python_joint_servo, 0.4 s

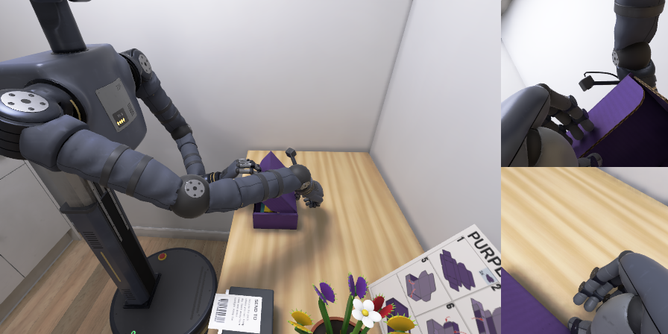R joints 58 6 -68 43 71 -44 20, 653 35 62, -27 37 -89, 94 30 -16, 14, tips 15 32 125, 21 60 125, 4 61 125, -13 61 122, -27 63 110. L joints 13 23 -70 93 -97 -70 105, 493 46 143, 96 3 -27, -28 13 -95, 25, tips 15 -28 124, 22 -69 125, 4 -67 125, -12 -64 122, -28 -65 109. Torso joints 788. Base. Camera 512 -620 660, -5 82 -57, 100 3 -4
right.servo_j([1.012, 0.102, -1.193, 0.755, 1.248, -0.775, 0.348])
right.gripper.move(0.014)
right.move_thumb(0.015, 0.032, 0.125)
right.move_index(0.021, 0.060, 0.125)
right.move_middle(0.004, 0.061, 0.125)
right.move_ring(-0.013, 0.061, 0.122)
right.move_little(-0.027, 0.063, 0.110)
left.servo_j([0.233, 0.401, -1.226, 1.631, -1.696, -1.226, 1.833])
left.gripper.move(0.025)
left.move_thumb(0.015, -0.028, 0.124)
left.move_index(0.022, -0.069, 0.125)
left.move_middle(0.004, -0.067, 0.125)
left.move_ring(-0.012, -0.064, 0.122)
left.move_little(-0.028, -0.065, 0.109)
torso.move(0.788)
base.move(0.000, 0.000, 0.000)

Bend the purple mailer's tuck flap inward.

right.servo_j([1.007, 0.105, -1.196, 0.764, 1.242, -0.771, 0.356])
right.gripper.move(0.023)
right.move_thumb(0.016, 0.023, 0.126)
right.move_index(0.021, 0.061, 0.125)
left.servo_j([0.172, 0.442, -1.162, 1.872, -1.460, -1.142, 1.575])
left.gripper.move(0.037)
left.move_thumb(0.015, -0.022, 0.124)
left.move_index(0.019, -0.075, 0.124)
left.move_middle(0.004, -0.072, 0.125)
left.move_ring(-0.012, -0.072, 0.122)
left.move_little(-0.028, -0.074, 0.109)
